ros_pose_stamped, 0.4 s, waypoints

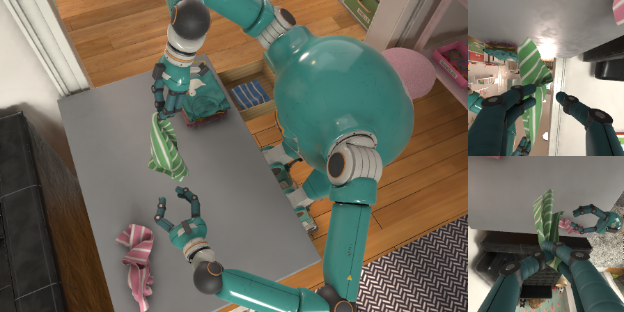R 498 5 1062, 41 10 -90, -24 97 0, 0, tips 0 3 142, 12 1 147, -12 6 148. L 531 131 868, 13 -97 -19, 99 13 -2, 30, tips 0 24 145, 12 -23 146, -12 -23 147. Base. Camera 522 530 1740, -18 -46 -87, -94 34 2
right_pose: {position: {x: 0.4984, y: 0.0050, z: 1.0617}, orientation: {x: -0.119, y: 0.969, z: 0.025, w: 0.217}}
right_gripper: {position: 0.0000}
right_thumb: {thumb_x: 0.0000, thumb_y: 0.0028, thumb_z: 0.1416}
right_index: {index_x: 0.0115, index_y: 0.0014, index_z: 0.1469}
right_middle: {middle_x: -0.0115, middle_y: 0.0058, middle_z: 0.1483}
left_pose: {position: {x: 0.5315, y: 0.1314, z: 0.8679}, orientation: {x: 0.505, y: 0.585, z: -0.423, w: 0.473}}
left_gripper: {position: 0.0299}
left_thumb: {thumb_x: 0.0000, thumb_y: 0.0240, thumb_z: 0.1455}
left_index: {index_x: 0.0115, index_y: -0.0230, index_z: 0.1463}
left_middle: {middle_x: -0.0115, middle_y: -0.0229, middle_z: 0.1465}
base: {forward: 0.0000, left: 0.0000, turn_left: 0.000}

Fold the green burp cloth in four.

right_pose: {position: {x: 0.4984, y: 0.0051, z: 1.0618}, orientation: {x: -0.119, y: 0.969, z: 0.024, w: 0.217}}
right_thumb: {thumb_x: 0.0000, thumb_y: 0.0201, thumb_z: 0.1304}
right_index: {index_x: 0.0115, index_y: -0.0187, index_z: 0.1355}
right_middle: {middle_x: -0.0115, middle_y: -0.0165, middle_z: 0.1357}
left_pose: {position: {x: 0.5092, y: 0.1263, z: 0.8800}, orientation: {x: 0.477, y: 0.608, z: -0.400, w: 0.493}}
left_thumb: {thumb_x: 0.0000, thumb_y: 0.0248, thumb_z: 0.1453}
left_index: {index_x: 0.0115, index_y: -0.0227, index_z: 0.1461}
left_middle: {middle_x: -0.0115, middle_y: -0.0226, middle_z: 0.1465}
base: {forward: 0.0001, left: 0.0000, turn_left: 0.000}
